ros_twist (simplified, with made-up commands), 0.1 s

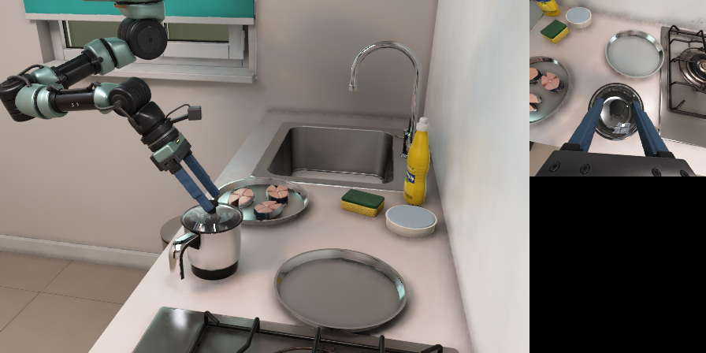R 308 -286 161, 57 6 -82, 11 -99 0, 52. Camera 606 -1124 603, -20 89 -41, 98 22 -1

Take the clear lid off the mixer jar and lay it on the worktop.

twist: {linear: {x: 0.001, y: 0.000, z: -0.042}, angular: {x: 0.00, y: 0.00, z: 0.00}}
gripper: {position: 0.052}
